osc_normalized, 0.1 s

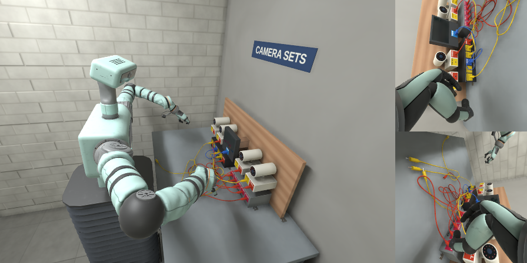R 429 -253 170, 48 -8 -87, 16 99 0, 11, tips 14 22 91, 15 56 92, 5 36 62. L 420 360 193, 31 37 -87, -77 64 0, 12, tips 14 -22 90, 14 -57 91, 5 -36 63. Base. Camera 175 -786 779, 25 84 -48, 96 -26 5

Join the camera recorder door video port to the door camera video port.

[-0.016, 0.140, -0.030, -0.004, -0.003, 0.128, 0.73, 0.000, 0.000, 0.000, 0.000, 0.000, 0.000, 0.000, 0.000, 0.000, 0.000, 0.000, 0.000, 0.000, 0.000, 0.000, 0.70, 0.000, 0.000, 0.000, 0.000, 0.000, 0.000, 0.000, 0.000, 0.000, 0.000, 0.000, 0.000]
